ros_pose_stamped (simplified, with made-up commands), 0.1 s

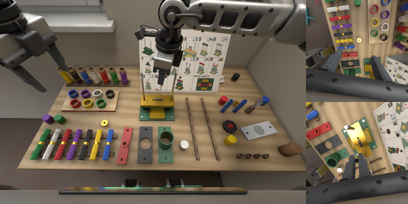R 426 -28 225, 1 8 -100, 97 -24 -1, 9. L 350 261 310, 0 0 -100, 94 -34 0, 69. Base. Head 0 55. Camera 112 0 536, 57 0 -82, 0 -100 0
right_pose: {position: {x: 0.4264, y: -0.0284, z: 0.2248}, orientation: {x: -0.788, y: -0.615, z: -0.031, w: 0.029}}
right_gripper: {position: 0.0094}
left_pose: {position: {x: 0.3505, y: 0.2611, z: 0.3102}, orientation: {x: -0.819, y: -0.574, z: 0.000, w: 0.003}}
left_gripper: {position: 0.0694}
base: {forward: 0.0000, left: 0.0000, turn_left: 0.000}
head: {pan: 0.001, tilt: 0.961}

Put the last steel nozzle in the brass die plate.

right_pose: {position: {x: 0.4393, y: -0.0024, z: 0.1938}, orientation: {x: -0.793, y: -0.608, z: -0.034, w: 0.026}}
right_gripper: {position: 0.0004}
left_pose: {position: {x: 0.3504, y: 0.2610, z: 0.3103}, orientation: {x: -0.819, y: -0.574, z: 0.000, w: 0.003}}
